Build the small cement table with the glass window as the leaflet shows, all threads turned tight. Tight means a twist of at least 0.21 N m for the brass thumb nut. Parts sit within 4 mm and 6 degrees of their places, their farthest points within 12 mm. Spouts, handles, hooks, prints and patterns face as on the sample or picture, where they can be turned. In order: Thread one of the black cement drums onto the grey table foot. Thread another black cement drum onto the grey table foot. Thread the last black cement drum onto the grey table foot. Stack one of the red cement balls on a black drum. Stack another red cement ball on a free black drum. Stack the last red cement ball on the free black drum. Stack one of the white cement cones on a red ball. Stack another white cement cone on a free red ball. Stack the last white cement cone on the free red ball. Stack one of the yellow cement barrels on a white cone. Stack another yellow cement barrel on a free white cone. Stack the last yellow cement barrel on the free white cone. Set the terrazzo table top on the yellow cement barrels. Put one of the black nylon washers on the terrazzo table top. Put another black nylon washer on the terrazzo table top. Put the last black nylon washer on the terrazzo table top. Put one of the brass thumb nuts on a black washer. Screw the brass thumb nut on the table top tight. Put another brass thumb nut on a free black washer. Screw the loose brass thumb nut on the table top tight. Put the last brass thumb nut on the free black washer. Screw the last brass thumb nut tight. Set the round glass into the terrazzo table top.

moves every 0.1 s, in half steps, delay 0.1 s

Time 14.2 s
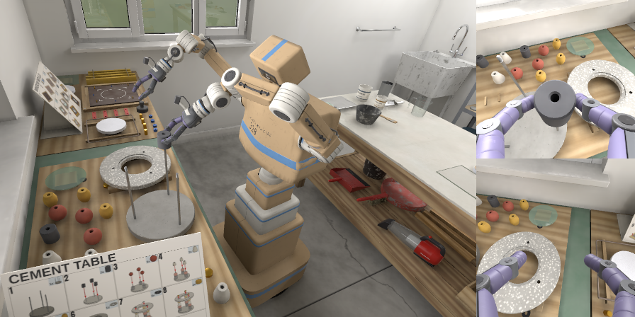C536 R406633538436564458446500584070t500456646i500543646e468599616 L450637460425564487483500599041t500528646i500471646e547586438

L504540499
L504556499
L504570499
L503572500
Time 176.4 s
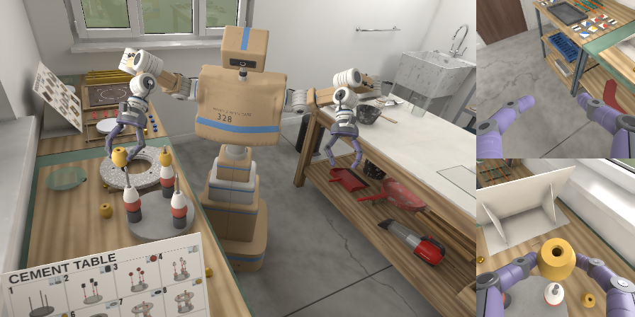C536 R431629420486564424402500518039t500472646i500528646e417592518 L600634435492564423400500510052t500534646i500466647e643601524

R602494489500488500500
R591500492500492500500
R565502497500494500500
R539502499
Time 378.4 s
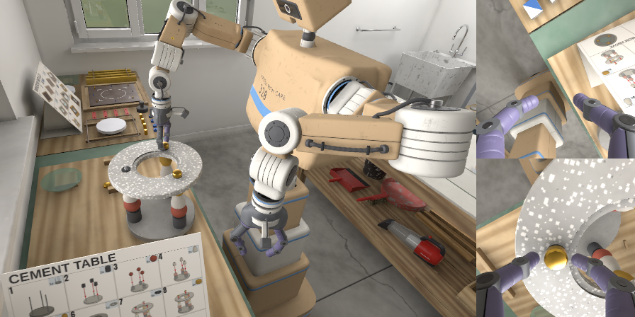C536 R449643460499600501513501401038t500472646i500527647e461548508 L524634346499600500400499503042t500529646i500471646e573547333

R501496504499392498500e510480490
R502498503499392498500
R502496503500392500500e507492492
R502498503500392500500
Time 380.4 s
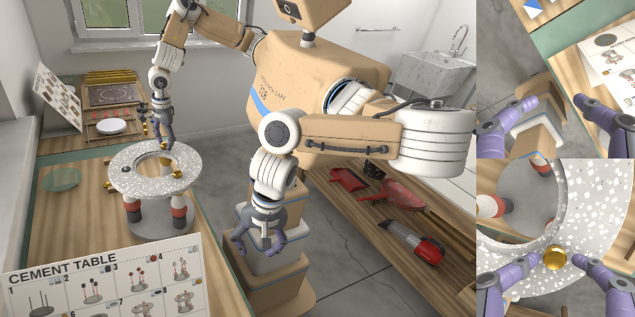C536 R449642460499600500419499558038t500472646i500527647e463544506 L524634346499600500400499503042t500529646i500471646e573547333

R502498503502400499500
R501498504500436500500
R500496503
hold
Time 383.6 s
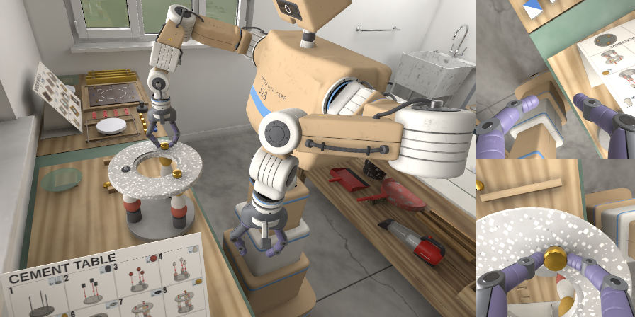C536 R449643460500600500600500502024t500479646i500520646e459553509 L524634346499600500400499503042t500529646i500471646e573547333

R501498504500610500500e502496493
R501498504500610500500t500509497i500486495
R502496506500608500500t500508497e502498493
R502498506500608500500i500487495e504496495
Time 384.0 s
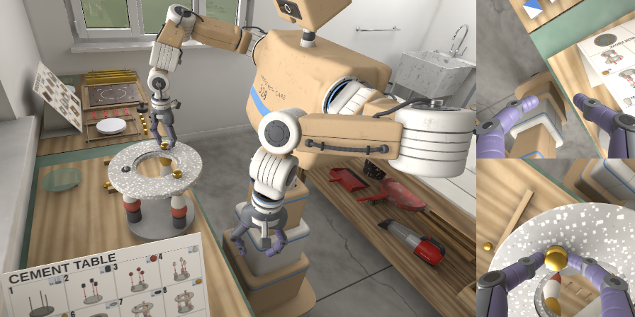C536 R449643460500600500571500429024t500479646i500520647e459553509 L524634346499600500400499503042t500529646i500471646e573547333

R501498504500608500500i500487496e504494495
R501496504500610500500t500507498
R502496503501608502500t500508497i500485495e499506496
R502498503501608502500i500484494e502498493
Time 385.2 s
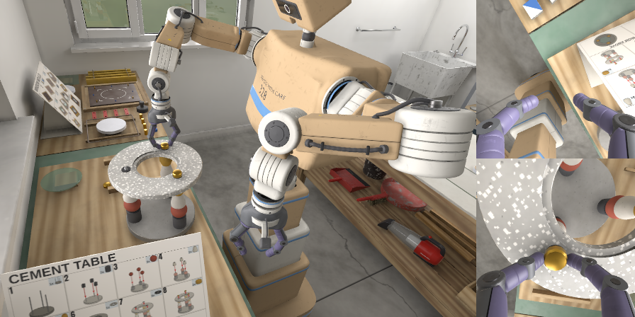C536 R449643460500600501417500444026t500478646i500521647e458555509 L524634346499600500400499503042t500529646i500471646e573547333

Rt500502499i500496499
Rt500499500i500501500
Rt500497500i500503500
Rt500495500i500505500
R501498504t500494500i500506500
Rt500496500
hold
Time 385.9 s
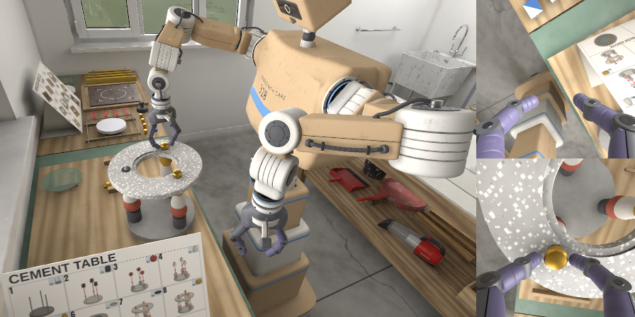C536 R449643460500600501417500444037t500473646i500526647e458554509 L524634346499600500400499503042t500529646i500471646e573547333

R502498503i500501500
R502496503
R502494503500494500500
R502496503500458500500e505486496
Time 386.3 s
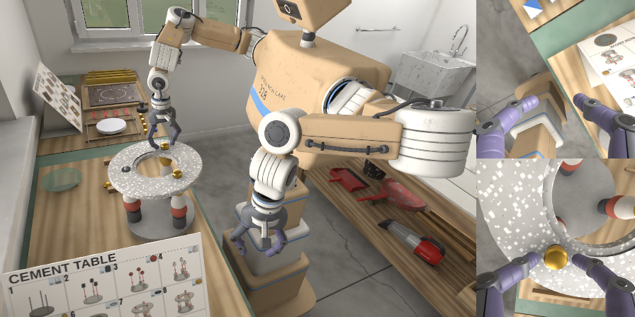C536 R449643460500600501418500443039t500472646i500528647e459554509 L524634346499600500400499503042t500529646i500471646e573547333

R502498503500416500500
R502498503499398498500
R501496502499392498500
R502498503500392500500e510480490
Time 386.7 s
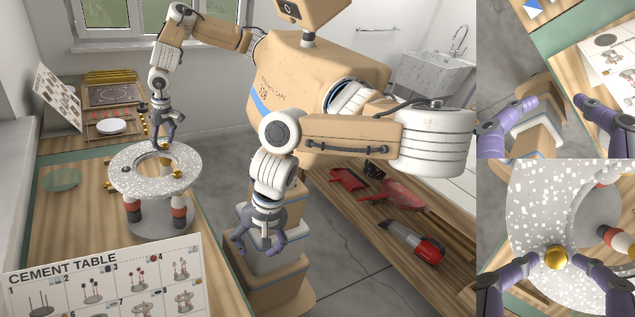C536 R449643460500600500472500404039t500472646i500528647e460551509 L524634346499600500400499503042t500529646i500471646e573547333

R502498503500392500500
R502498503500394500500
R502496503500392500500
R501498504500392500500
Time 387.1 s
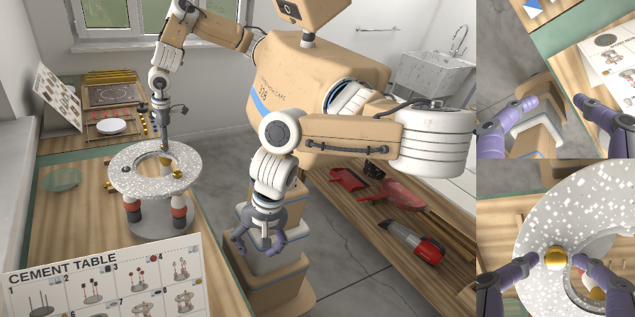C536 R449643460500600501548501412039t500472646i500528647e462546507 L524634346499600500400499503042t500529646i500471646e573547333

R501498504500394500500
R502498503500390500500e502498493
R502496503500390500500
R502498503500392500500e499504496
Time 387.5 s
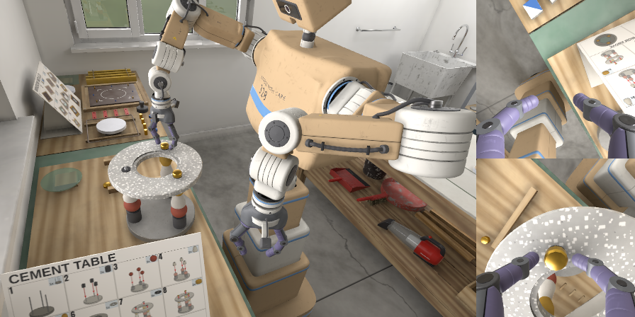C536 R449643460500600500596500471039t500472646i500528647e463544507 L524634346499600500400499503042t500529646i500471646e573547333

R502498503500392500500
R501498504500394500500e498508497
R500496503500392500500
R502498503500390500500e499506496
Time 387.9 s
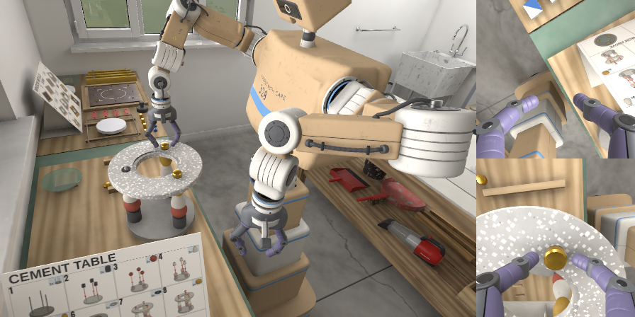C536 R449643460500600500588500547039t500472646i500528647e462544507 L524634346499600500400499503042t500529646i500471646e573547333

R502498503500392500500
R502498503500394500500e499506496
R501496502500392500500e498508497
R502498503500390500500
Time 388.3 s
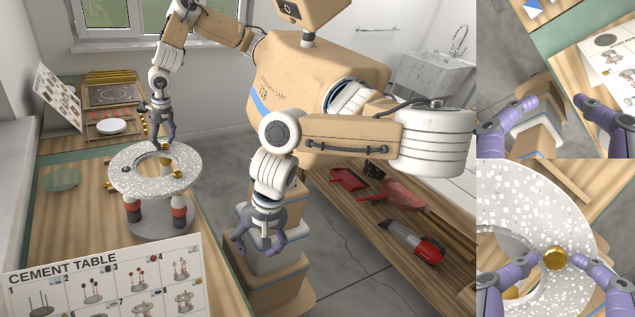C536 R449643460500600500530500595039t500472646i500528647e462545507 L524634346499600500400499503042t500529646i500471646e573547333

R501498504500390500500e501502494
R501498504500392500500
R502498503500394500500e498508497
R502496503500392500500
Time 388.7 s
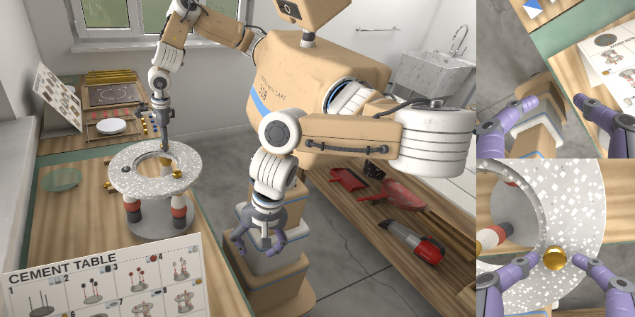C536 R449643460500600500454499589039t500472646i500528647e463544506 L524634346499600500400499503042t500529646i500471646e573547333

R502498503500398500500e499506496
R501498504500434500500
hold
hold
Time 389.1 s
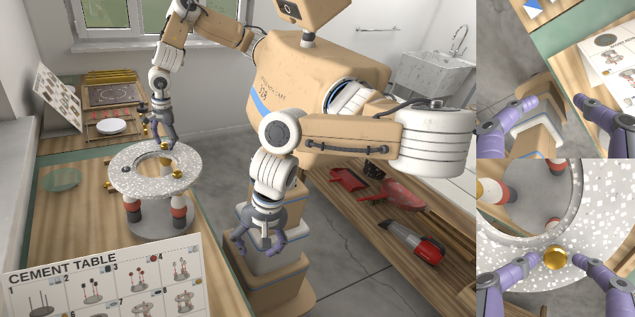C536 R449643460500600501417499556039t500472646i500528647e462545507 L524634346499600500400499503042t500529646i500471646e573547333

R501498502500500500500
hold
R502498503
Rt500506500i500493500
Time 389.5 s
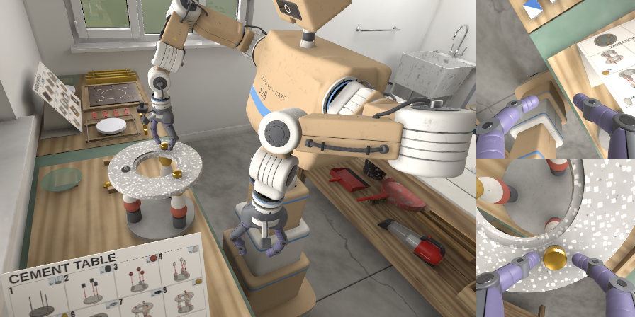C536 R449643460500600501417499556039t500472646i500528647e463545506 L524634346499600500400499503042t500529646i500471646e573547333

R502498503t500502500i500496499
R502500503t500511497i500483495
Rt500505500i500495500
R502500503500508500500i500502501
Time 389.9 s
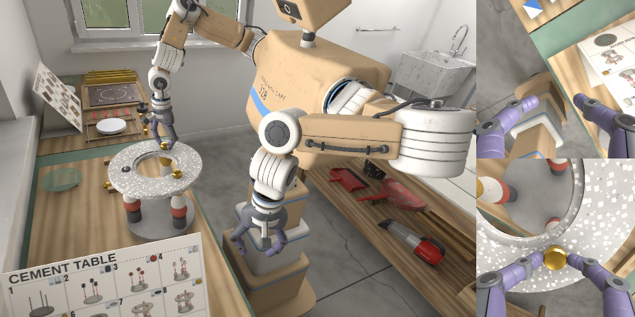C536 R449643460500600501417499556026t500478645i500520646e462545506 L524634346499600500400499503042t500529646i500471646e573547333

R501498502500544500500t500507498i500488496
R500500503498582501500t500517493i500472487
R501498504498600501500t500525488i500461478
R501496504500606500500i500463480
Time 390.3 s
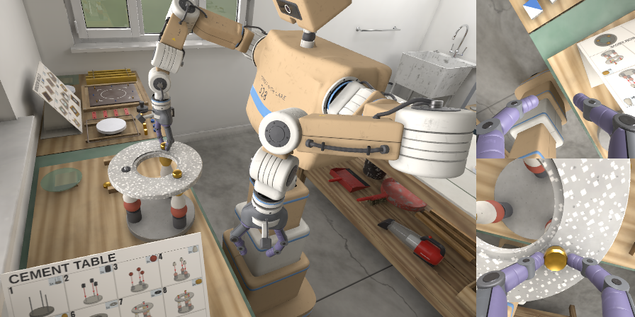C536 R449643460500600500454500589023t500479645i500519645e461548508 L524634346499600500400499503042t500529646i500471646e573547333

R500496503500608500500t500526488i500463480
R501496504500606500500
R501496504498606501500
R501496504501606502500
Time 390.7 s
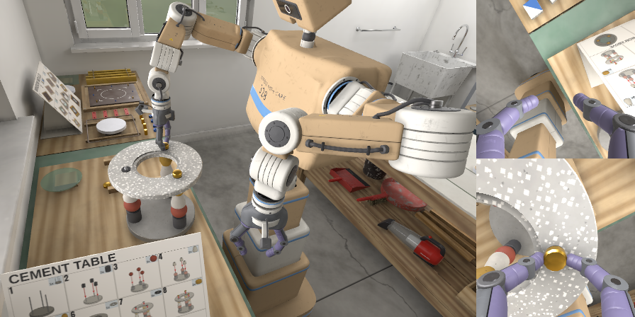C536 R449643460500600500539500592023t500480645i500519645e459553509 L524634346499600500400499503042t500529646i500471646e573547333

R501496504501608502500e501504494
R501496504500608500500e502498493
R501496504500606500500e502496496
R501496504500606500500
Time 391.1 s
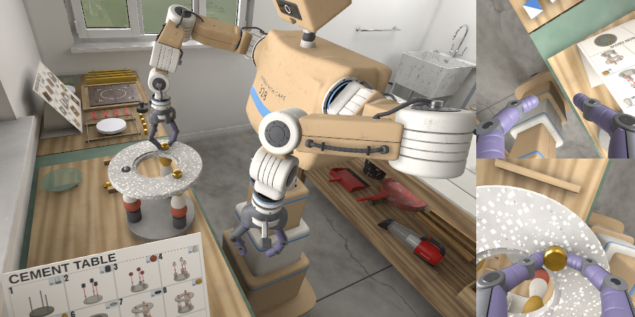C536 R449643460500600500588500548023t500480645i500519645e459553509 L524634346499600500400499503042t500529646i500471646e573547333

R501496504500608500500e502498493
R501496504500608500500
R501496504501606502500e502498496
R502496506501606502500
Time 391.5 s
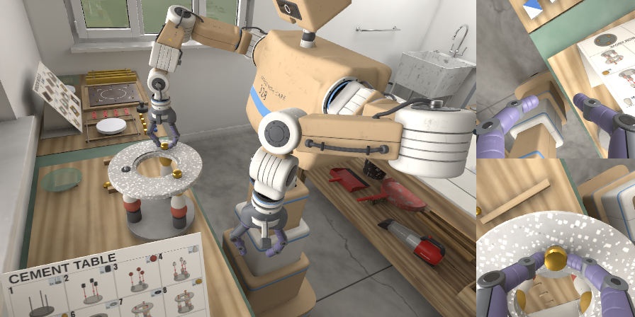C536 R449644459500600501596500472023t500480645i500519646e459554509 L524634346499600500400499503042t500529646i500471646e573547333

R502496506500608500500e504492495
R502496506498602501500
R502496506498580501500t500524489i500464481
R502496506500560500500e502498493
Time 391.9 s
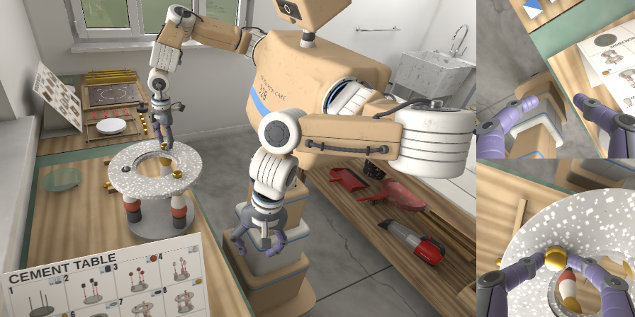C536 R449644460500600500555500416023t500480645i500519646e458554510 L524634346499600500400499503042t500529646i500471646e573547333

R501496504500548500500
R501496504500546500500
R502496506500546500500
R502496506500544500500e502498493
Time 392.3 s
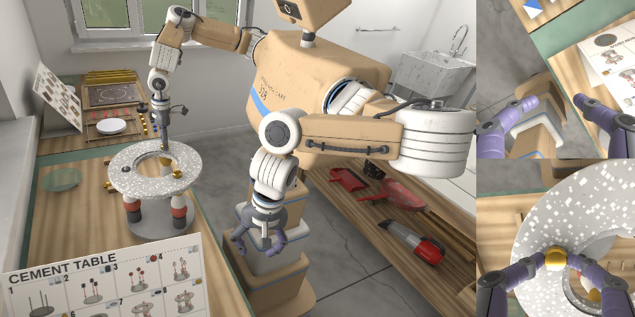C536 R449644460500600500523500403023t500480645i500520646e458554509 L524634346499600500400499503042t500529646i500471646e573547333

R502496503500544500500e506490491
R504496505500546500500
R504496505500546500500
R501496504500546500500
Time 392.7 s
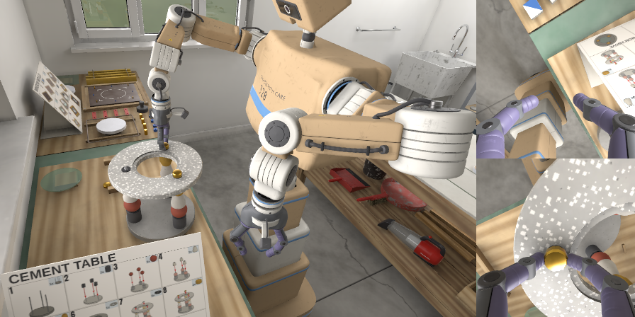C536 R449644460500600500491500400023t500480645i500519646e459554509 L524634346499600500400499503042t500529646i500471646e573547333

R502496503500546500500e502498493
R502496503500542500500e506488491
R504496505500528500500
hold
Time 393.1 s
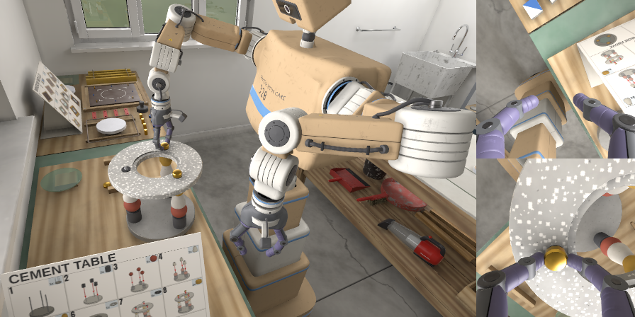C536 R449644460500600500463500407023t500480645i500520646e459553509 L524634346499600500400499503042t500529646i500471646e573547333

hold
hold
R505496504500516500500
R505496504500532500500
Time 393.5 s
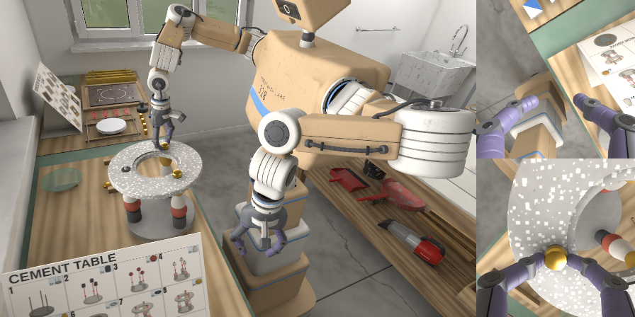C536 R449644460500600500459500409023t500480645i500519646e459553509 L524634346499600500400499503042t500529646i500471646e573547333

R504496502500538500500
R504496502500540500500
R504496502500540500500
R506496501500540500500
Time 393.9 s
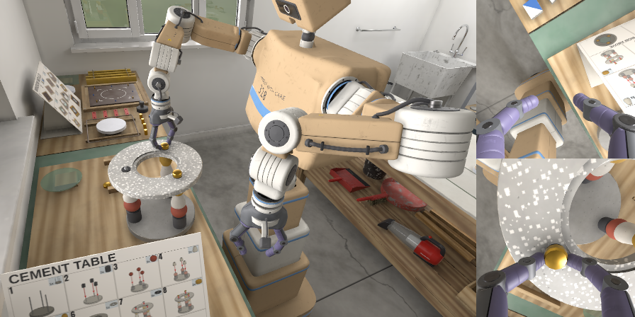C536 R449644460500600501436500423023t500480645i500519646e458555509 L524634346499600500400499503042t500529646i500471646e574547333

R504496502500540500500e502496496
R502496503500538500500e505486494
R502496503500524500500
hold
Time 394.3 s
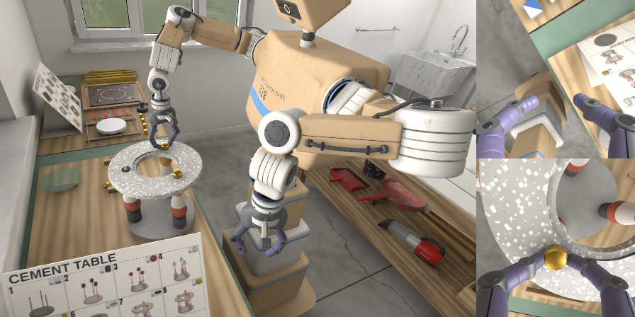C536 R449644460499600501420500441023t500480645i500519646e459553509 L524634346499600500400499503042t500529646i500471646e573547333

hold
hold
hold
Rt500516494i500475490
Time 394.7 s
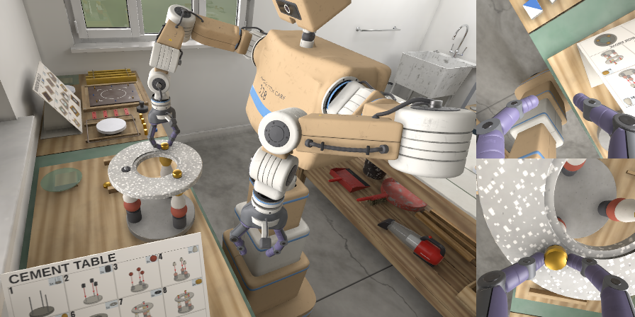C536 R449644460500600501419500441023t500480645i500519646e459553509 L524634346499600500400499503042t500529646i500471646e573547333

Rt500504499i500494498
Rt500498500i500501500
Rt500497500i500503500
R502496503t500495500i500505500
Rt500494500i500506500
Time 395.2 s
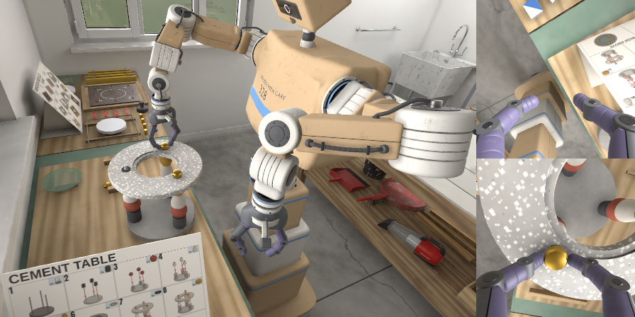C536 R449643460500600501419500441030t500476646i500523646e459553509 L524634346499600500400499503042t500529646i500471646e573547333

Rt500496500
hold
Ri500501500
R502496503
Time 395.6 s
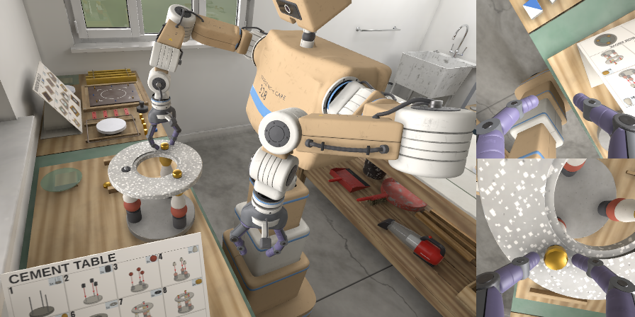C536 R449643460500600501419500441039t500472646i500528646e459553509 L524634346499600500400499503042t500529646i500471646e573547333

R502494503500488500500
R502494503500446500500
R500496503500408500500
R501498502499390498500e508480491
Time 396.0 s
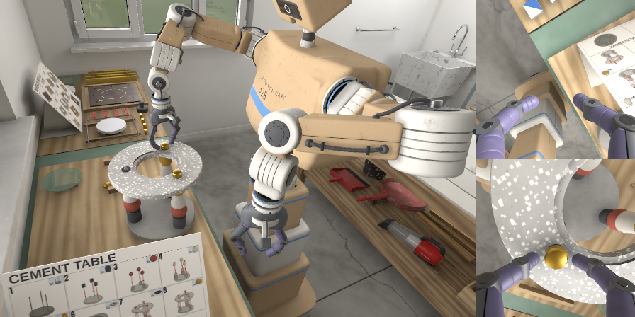C536 R449643460499600501444500417039t500472646i500528646e459551508 L524634346499600500400499503042t500529646i500471646e573547333

R502498503499388498500
R501496504500388500500
R502498503500390500500
R502498503500386500500e512480486
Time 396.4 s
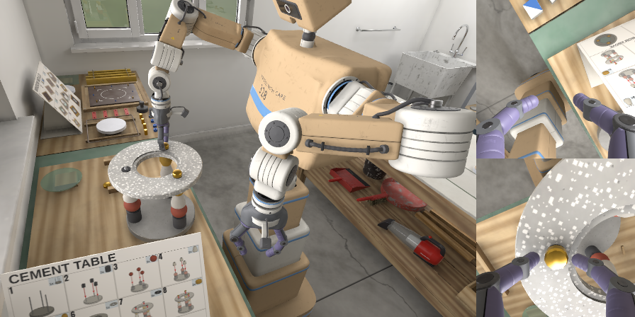C536 R449643460500600501522501402039t500472646i500528646e461547507 L524634346499600500400499503042t500529646i500471646e573547333

R502498503500386500500e508486491
R501496504500388500500
R501498504500388500500e500502497
R502498503500390500500
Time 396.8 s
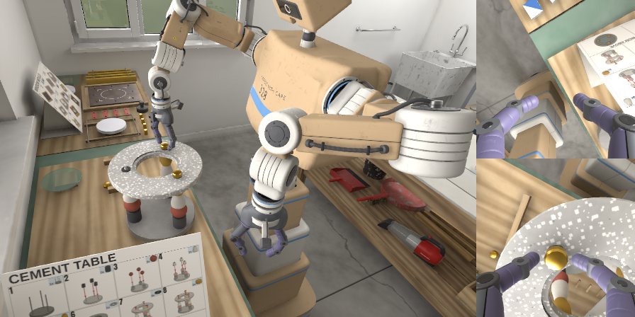C536 R449643460499600500587501451039t500472646i500528646e462545507 L524634346499600500400499503042t500529646i500471646e573547333

R502498503500402500500e499506496
R501496502500442500500
hold
R501498504500498500500
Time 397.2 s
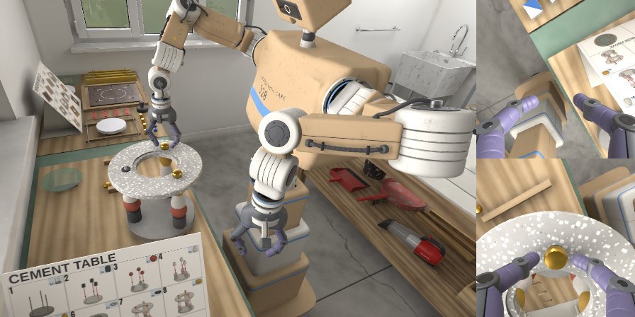C536 R449643460500600500600500494039t500472646i500528646e462545507 L524634346499600500400499503042t500529646i500471646e573547333

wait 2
R502500503t500507500i500492500
Rt500502500i500496500
R502500503t500511497i500483495
Rt500504500i500496500
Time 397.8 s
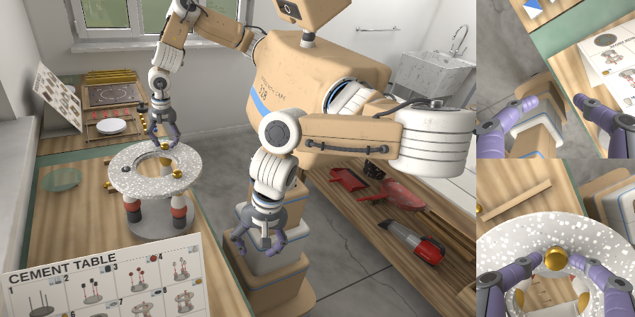C536 R449643460500600501600500494030t500476646i500523646e462545507 L524634346499600500400499503042t500529646i500471646e573547333

Rt500500501i500502501
R500498503500502500500t500508498i500487496
R500498503500514500500t500518492i500471487
R502498503500528500500t500525488i500461479
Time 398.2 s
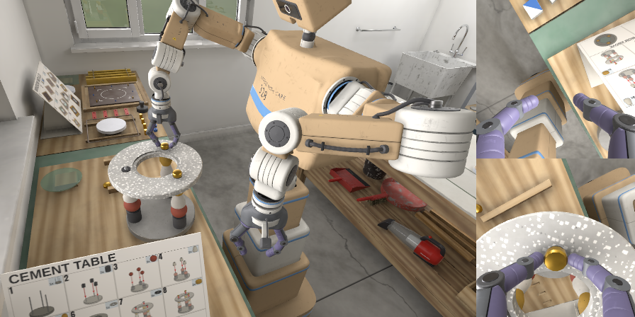C536 R449643460500600501600500492025t500479645i500521646e462546506 L524634346499600500400499503042t500529646i500471646e573547333

R502498503498536501500i500463480
R501496504498538501500t500525488i500462479
R501496504500536500500
R500496503500536500500
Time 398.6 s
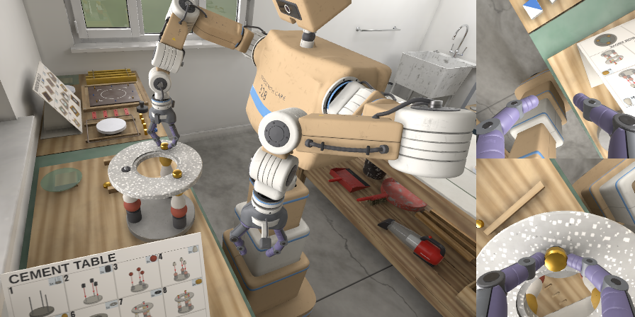C536 R449643460500600500595500468023t500480645i500520646e461547507 L524634346499600500400499503042t500529646i500471646e573547333

R501496502500524500500
hold
hold
hold
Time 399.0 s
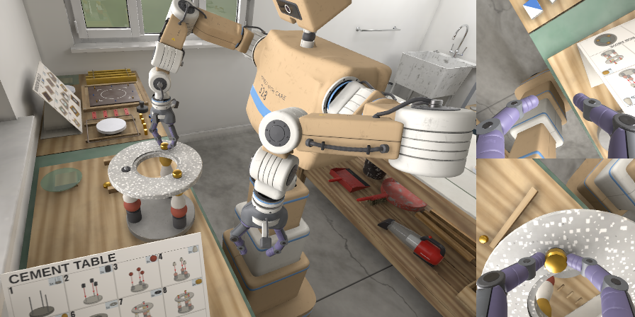C536 R449643460500600501590500456022t500480645i500519646e461548507 L524634346499600500400499503042t500529646i500471646e573547333

R500496500498516501500
R500496500498530501500
R500496500498536501500
R497496500498538501500
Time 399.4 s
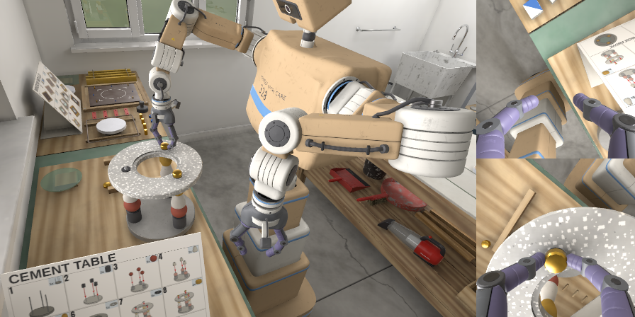C536 R450644460500600501583500444022t500480645i500519646e460549508 L524634346499600500400499503042t500529646i500471646e573547333

R497496500500538500500
R496496498500536500500
R495496496498524501500
hold
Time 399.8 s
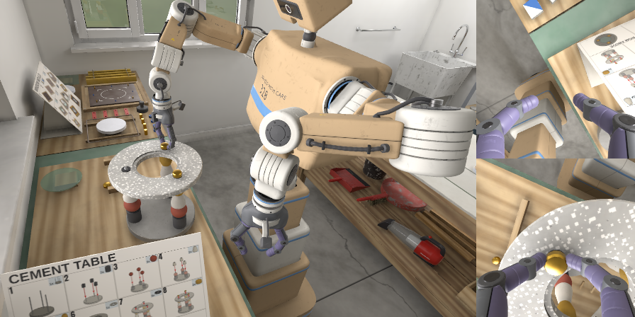C536 R450644461501600501567500426021t500481644i500519645e460551508 L524634346499600500400499503042t500529646i500471646e573547333

Rt500523490i500464481
hold
R493496498500502503500t500518493i500472487
Rt500506498i500490497
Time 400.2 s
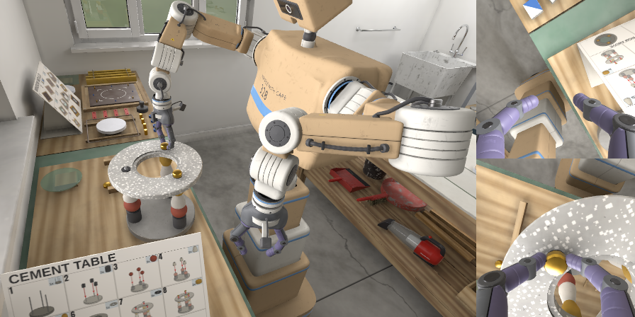C536 R450644461501600501566500425021t500481645i500519646e460551508 L524634346499600500400499503042t500529646i500471646e573547333

Rt500499500i500501500
R493496498t500497500i500503500
Rt500495500i500504500
Rt500492500i500506500
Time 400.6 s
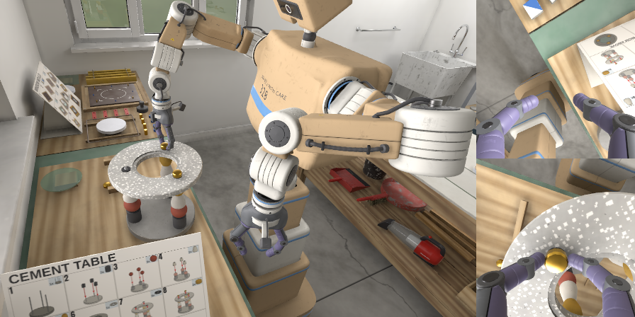C536 R449643460500600501565501424028t500478645i500523646e460550508 L524634346500600500400500503042t500529646i500471646e573547333

Rt500493501i500507500
Ri500505500
hold
hold
